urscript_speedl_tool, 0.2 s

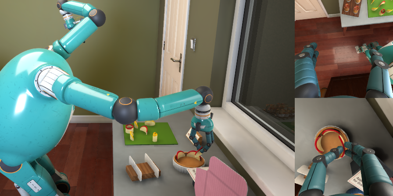R 246 529 1038, 10 99 13, 83 -1 -56, 1, tips 0 -10 146, 12 9 147, -12 8 147. L -410 218 1753, 37 93 -1, -3 0 -100, 126, tips 0 75 145, 12 -74 147, -12 -74 147. Base. Camera 634, 1 30 95, 100 -5 0

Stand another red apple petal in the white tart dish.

speedl(in_tool([-0.019, 0.027, -0.005, 0.00, 0.00, 0.12]), a=5) # right
rq_move(255) # right
set_thumb([0.000, 0.000, 0.000]) # right
set_index([0.000, 0.000, 0.000]) # right
set_middle([0.000, 0.000, 0.000]) # right
speedl(in_tool([0.000, 0.000, 0.000, 0.00, 0.00, 0.00]), a=5) # left
rq_move(0) # left
set_thumb([0.000, 0.000, 0.000]) # left
set_index([0.000, 0.000, 0.000]) # left
set_middle([0.000, 0.000, 0.000]) # left
set_base([0.000, 0.000, 0.00])
